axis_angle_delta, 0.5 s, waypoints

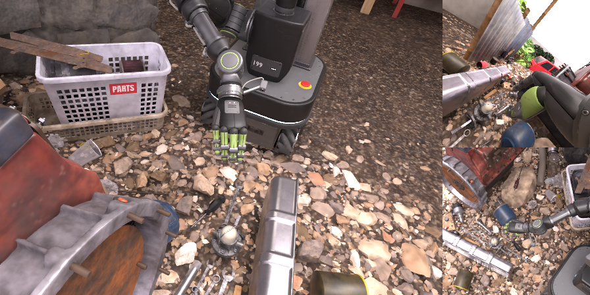R 555 57 288, 27 19 -94, 87 37 33, 38, tips 16 23 114, 25 77 114, 6 76 114, -11 76 111, -28 79 98. Camera 1106 174 826, -70 -20 -69, -39 91 13

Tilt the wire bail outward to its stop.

position: 5.7 2.8 -5.1; rotation: 0.01 -0.18 0.98 22.4; gripper: 2.8; thumb: 0.0 0.1 0.0; index: 0.0 -0.2 0.0; middle: 0.0 0.0 0.0; ring: 0.0 0.0 0.0; little: 0.0 -0.2 0.0
